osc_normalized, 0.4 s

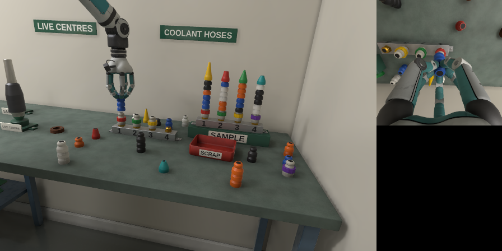R 567 402 1029, 0 0 -100, -12 99 0, 18, tips 0 -14 146, 16 -5 147, 10 15 146, -11 15 147, -16 -5 146. Base. Camera 508 -546 1231, 34 88 -33, 94 -34 6

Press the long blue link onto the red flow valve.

[-0.004, 0.025, -0.021, 0.000, 0.000, 0.000, 0.76, 0.000, 0.000, 0.000, 0.000, 0.000, 0.000, 0.000, 0.000, 0.000, 0.000, 0.000, 0.000, 0.000, 0.000, 0.000, 0.000, 0.000, 0.000]
